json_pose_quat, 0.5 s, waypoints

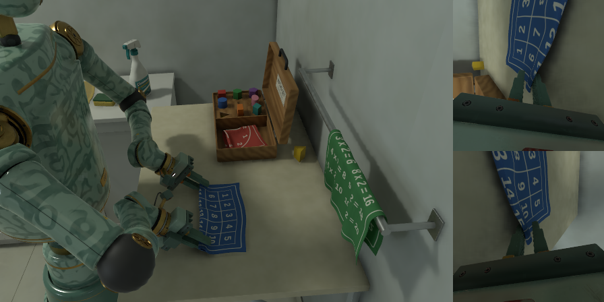R 401 -142 24, 75 0 -66, 66 -1 75, 15. L 405 80 24, 76 -1 -65, -65 0 -76, 16. Base. Camera 437 -788 805, 4 80 -60, 100 -8 -4
{"right": {"position": [0.401, -0.142, 0.024], "rotation": [0.293, 0.647, 0.640, 0.293], "gripper": 0.015}, "left": {"position": [0.405, 0.080, 0.024], "rotation": [0.292, -0.640, 0.645, -0.297], "gripper": 0.016}, "base": [0.000, 0.000, 0.000]}

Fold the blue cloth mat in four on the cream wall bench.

{"right": {"position": [0.386, -0.173, 0.034], "rotation": [0.265, 0.659, 0.653, 0.264], "gripper": 0.021}, "left": {"position": [0.391, 0.110, 0.033], "rotation": [0.266, -0.663, 0.648, -0.265], "gripper": 0.021}}
